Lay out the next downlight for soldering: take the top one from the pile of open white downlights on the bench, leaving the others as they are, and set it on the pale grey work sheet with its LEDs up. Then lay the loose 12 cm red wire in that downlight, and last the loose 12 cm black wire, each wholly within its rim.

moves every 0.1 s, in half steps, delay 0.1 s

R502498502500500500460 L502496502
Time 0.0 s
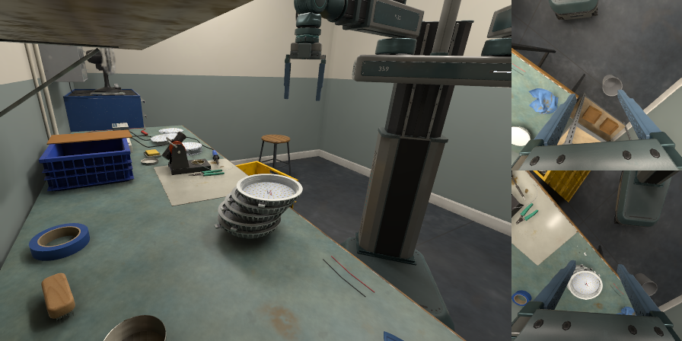C520 R534518450501600500595499470080e554455464 L652518313500600501595500470080e659455337

R502498498500498502460
R501496490502496506460
R501496478503492514500
R504494466505486520460
R504490460505484524460
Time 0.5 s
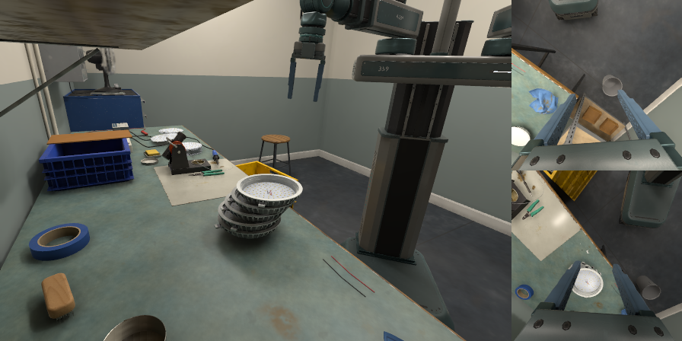C520 R534518445492600503597509476047e559455459 L652518313500600501595500470080e659455337

R502488454505482528470
R502484452504480530500
R502480452502480530500
R502478452500480530500
R502474452501480528500
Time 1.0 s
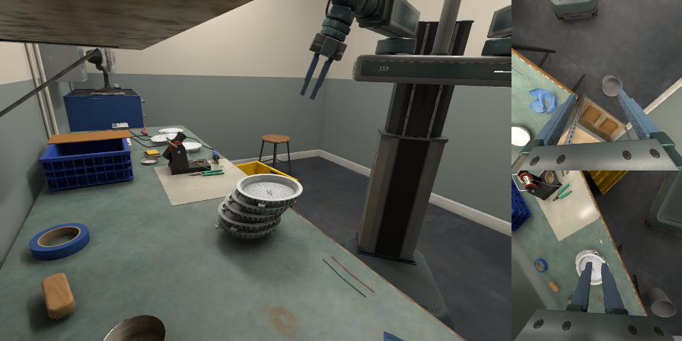C520 R534514432464593503593536494017e573455449 L652518313500600501595500470080e659455337

R500472454498482530500
R502468452498482530500
R502464454496480530500
R502460452496480530500
R502460454497482528500
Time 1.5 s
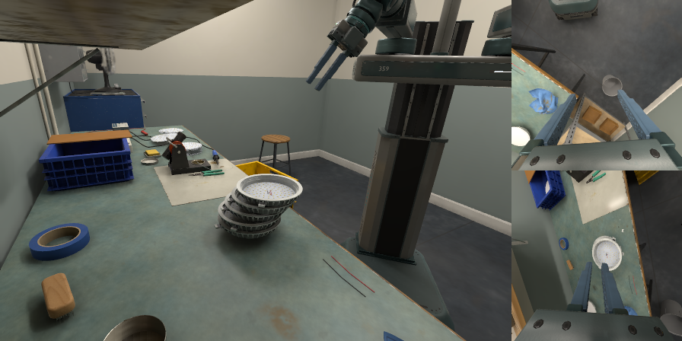C520 R534506419440580493579560509017e585455444 L652518313500600501595500470080e660455337

R502460456495482526500
R502464466495484522500
R501474478495490516500
R501484490498494508500
L500498502
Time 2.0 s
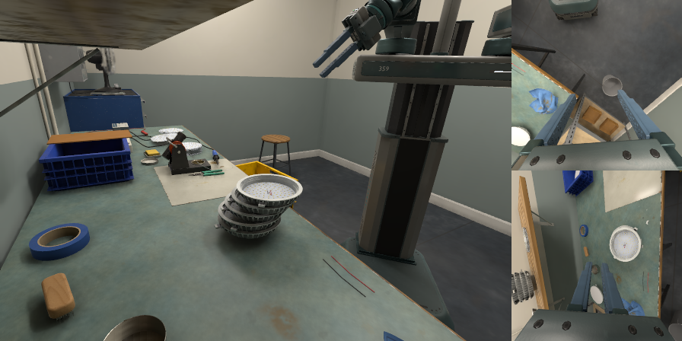C520 R534498410429569483567573516017e590455443 L652518313500600501595500470080e660455337

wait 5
R502496504
hold
hold
hold
R500500502 L502500502
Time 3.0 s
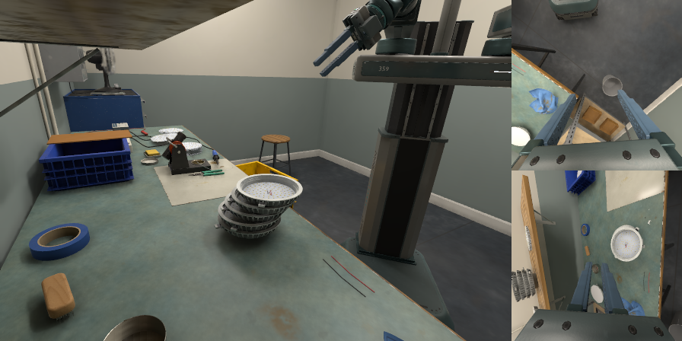C520 R534498410429568483566573516017e591455443 L652518313500600501595500470080e659455337

R500506502e500510500 L502506502e500510500
R502514502e500520500 L500516502e500520500
R502524502e502528500 L500526502e500528500
R500534502e500536500 L500534502e500536500
R500542502e498540498 L502542502e500540500
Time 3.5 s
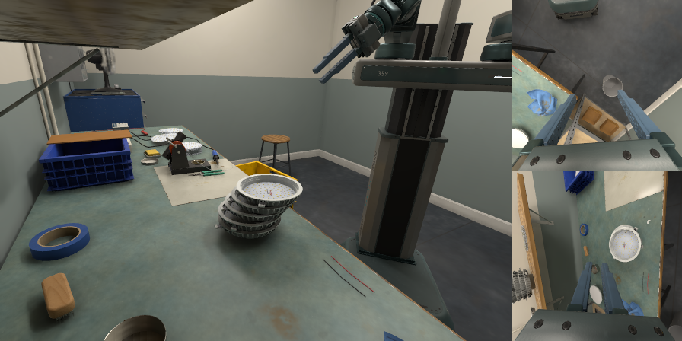C520 R534504410429568483566573516017e591461443 L652524313500600501595500470080e659461337

R502550502e496544498 L502550502e500544498
R502550502e496544498 L502552500e500544498
R500548502e498544498 L500552500e500544498
R500548502498500504500e498544498 L500554502e500544500
R502546502e500542500 L500552502e500542500
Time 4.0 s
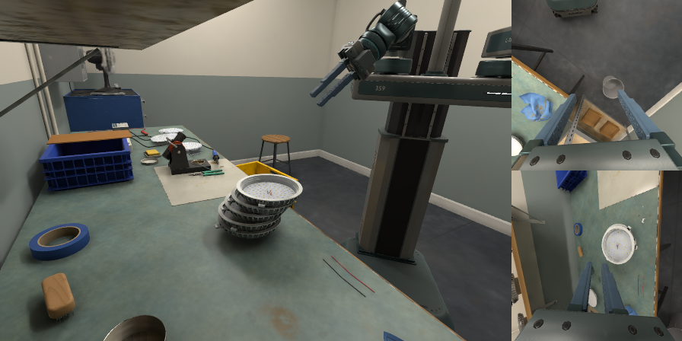C520 R534518410430569483567572516017e590474443 L652537313500600501595500470080e659474336

R502546502e500544498 L502552502e500544500
R500548502e498542498 L502554502e500542500
R500548502e498542498 L500554502e500542500
R502548502e498544498 L500554502e500544500
R502546502e500544498 L500554502e500544500
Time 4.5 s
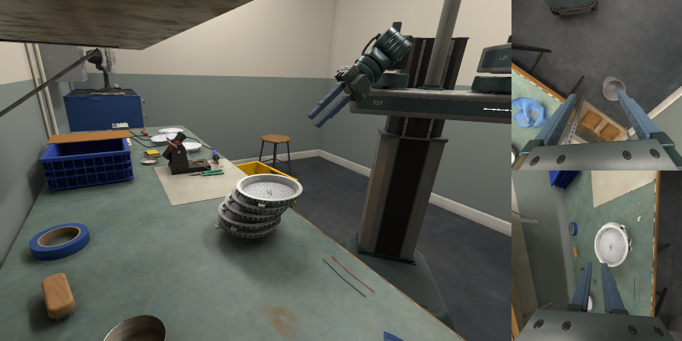C520 R534530410430569483568572516017e590486443 L652549313500600501595500470080e659486336

R502546502e500542498 L502552502e500542500
R500546502e500544498 L502552502e500544500
R500548502e498542498 L502554502e500542500
R500546502e498542498 L500552502e500542500
R502546502e500542498 L500552502e500542500
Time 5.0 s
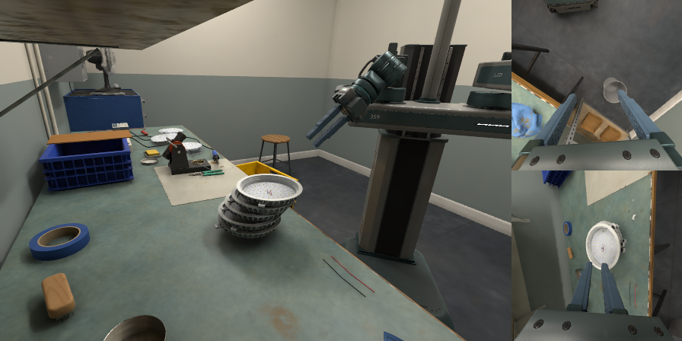C520 R534542411430569483567572516017e590499443 L652562313500600501595500470080e659499337

R502548502e500542498 L500554500e500542500
R500548502e498542496 L500554500e500542498
R500548502e498544498 L502554502e500544500
R502546502e500544498 L502552502e500544500
R502542502e502544498 L502548502e500544500
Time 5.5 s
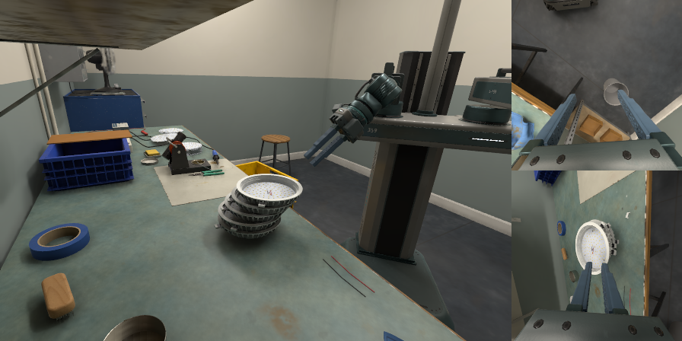C520 R534555411430569483567572516017e590511443 L652574313500600501595500470080e659511337

R500534500e504544498 L500540502e500544500
R500522500e504530498 L500526502e500530500
R502510502e502514498 L500510502e500514500
hold
hold
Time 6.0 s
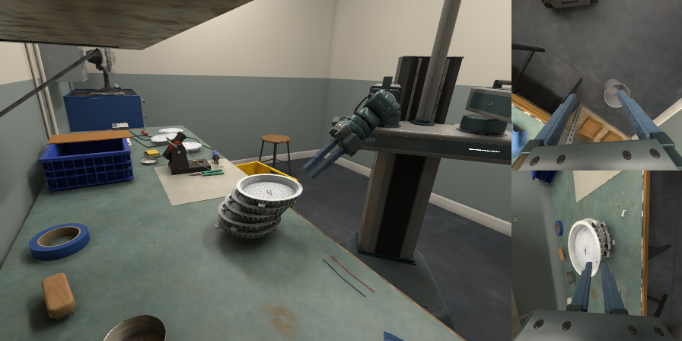C520 R534561411429568483566573516017e591518443 L652581313500600501595500470080e659518337

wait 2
R496502502500500498500
R492506502502500494500
R486514501503500490500
R482518501503502486500
R482520499503500486500
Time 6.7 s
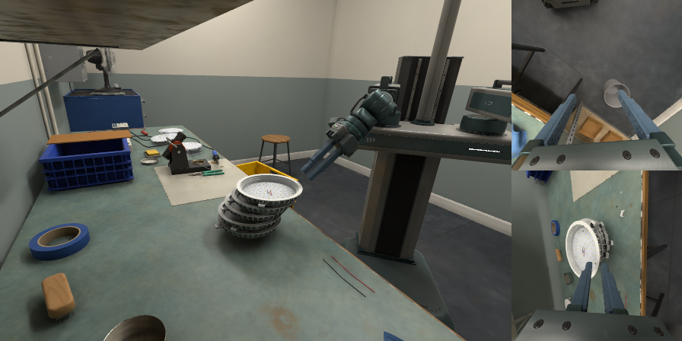C520 R532563411433572484570569517017e586518442 L652581313500600501595500470080e659518337

R484520497505500484500
R486518499505500486500
R488514499503500488500
R492510500500500492500
R496504500502500494500
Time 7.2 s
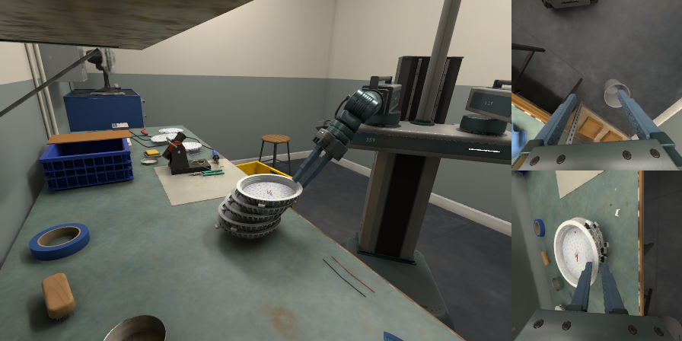C520 R527569410443581486578559519017e578518439 L652581313500600501595500470080e659518337

hold
R500498502
R500498502500500500483
hold
hold
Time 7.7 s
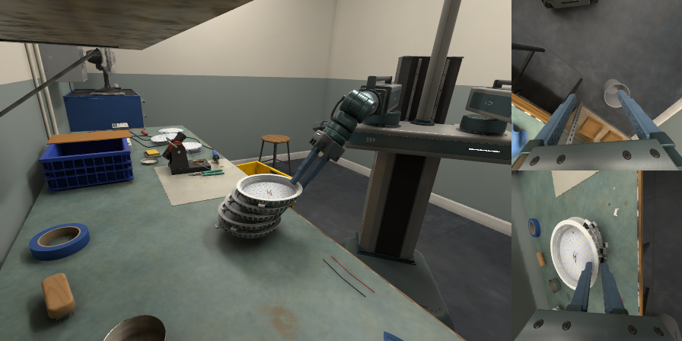C520 R527570410444582487580557519017e577518438 L652581313500600501595500470080e659518337

R502496502
hold
hold
hold
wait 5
R500492500 L502492500
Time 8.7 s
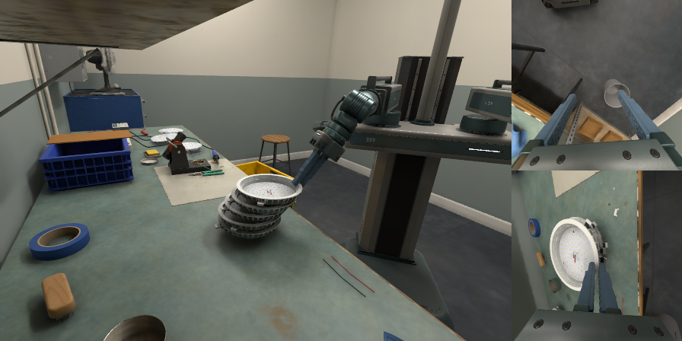C520 R527569410444582487580557519006e577518438 L652581313500600501595500470080e659518337

R500478500e500482500 L502478500e500482498
R500462502e500466500 L500462502e500466500
R502452502e502458502 L500452502e500458500
R502452502e502458500 L500454502e500458500
R502466502e502472500 L502468502e500472500
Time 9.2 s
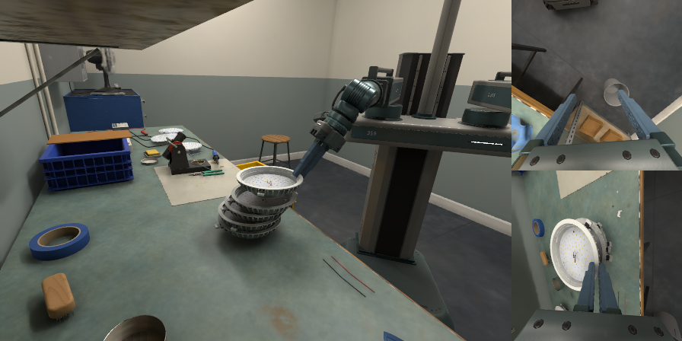C520 R527561410444582487580557519006e577509438 L652572313500600501595500470080e659509336

hold
hold
R491496514498502502500
R480494529500506502500
R463496552500508502500
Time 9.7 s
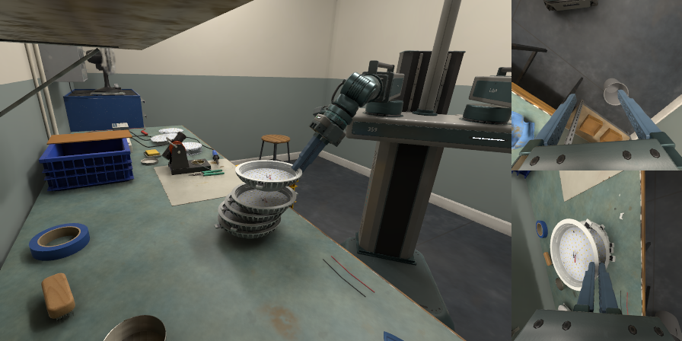C520 R525559413444582488580558517006e575508440 L652571313500600501595500470080e659508337

R448496571500512500500
R442496583502514500500
R440496585502514502500
R437494587502516502500
R435494589502516502500
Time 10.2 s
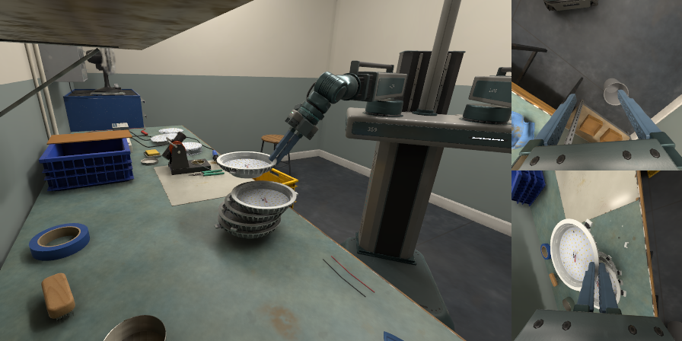C520 R509560434443582496582557508006e564508454 L652571313500600501595500470080e660508337

R437496587502516502500
R437496587502516502500
R437496587502514502500
R439496587502514502500
R442496583502514502500
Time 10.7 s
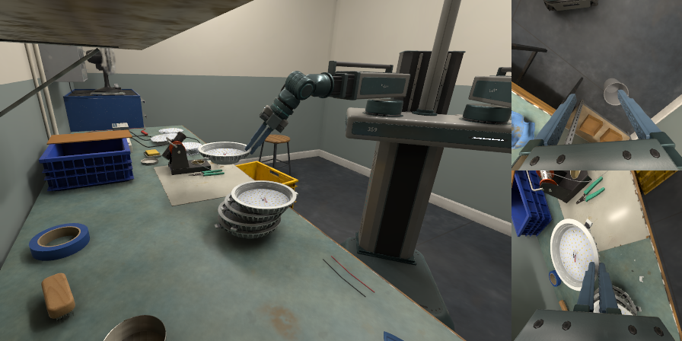C520 R492560458443582505582557497006e550508468 L652571313500600501595500470080e659508337

R446494575502514502500
R459494558502510502500
R474496539500506502500
R489496519
hold
